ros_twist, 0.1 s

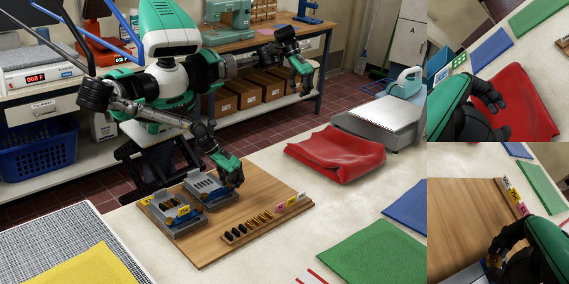R 539 -104 63, -1 1 -100, 85 53 0, 15, tips 13 32 123, 24 60 125, 5 63 125, -10 43 55, -22 42 51. L 481 304 264, 1 0 -100, -100 0 -1, 24, tips 15 -28 124, 24 -66 125, 7 -66 125, -10 -40 66, -22 -39 60. Base. Camera 1347 -924 870, -64 59 -49, 67 74 2

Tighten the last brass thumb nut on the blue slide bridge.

right_twist: {linear: {x: 0.000, y: 0.000, z: 0.000}, angular: {x: 0.00, y: 0.00, z: 0.00}}
right_gripper: {position: 0.000}
right_thumb: {thumb_x: 0.000, thumb_y: 0.000, thumb_z: 0.000}
right_index: {index_x: 0.000, index_y: 0.000, index_z: 0.000}
right_middle: {middle_x: 0.000, middle_y: 0.000, middle_z: 0.000}
right_ring: {ring_x: 0.000, ring_y: 0.000, ring_z: 0.000}
right_little: {little_x: 0.000, little_y: 0.000, little_z: 0.000}
left_twist: {linear: {x: 0.000, y: 0.000, z: 0.000}, angular: {x: 0.00, y: 0.00, z: 0.00}}
left_gripper: {position: 0.024}
left_thumb: {thumb_x: 0.000, thumb_y: 0.000, thumb_z: 0.000}
left_index: {index_x: 0.000, index_y: 0.000, index_z: 0.000}
left_middle: {middle_x: 0.000, middle_y: 0.000, middle_z: 0.000}
left_ring: {ring_x: 0.000, ring_y: 0.000, ring_z: 0.000}
left_little: {little_x: 0.000, little_y: 0.000, little_z: 0.000}
cmd_vel: {linear: {x: 0.000, y: 0.000}, angular: {z: 0.00}}
